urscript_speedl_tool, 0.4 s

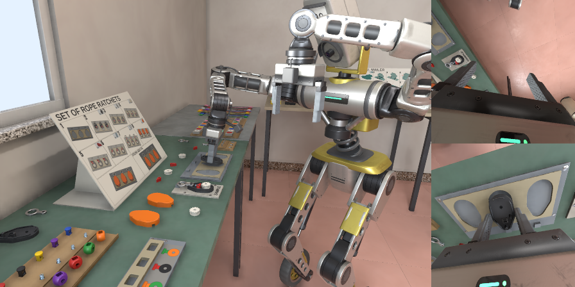R -13 386 1019, -14 99 3, -21 0 -98, 49. L 202 156 724, 0 100 0, 65 0 -76, 110. Base. Camera 425, 0 31 95, 100 0 0

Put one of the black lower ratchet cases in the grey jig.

speedl(in_tool([0.012, 0.000, 0.014, 0.00, 0.02, 0.00]), a=5) # right
rq_move(155) # right
speedl(in_tool([0.000, 0.000, 0.000, 0.00, 0.00, 0.00]), a=5) # left
rq_move(0) # left
set_base([0.000, 0.000, 0.000])
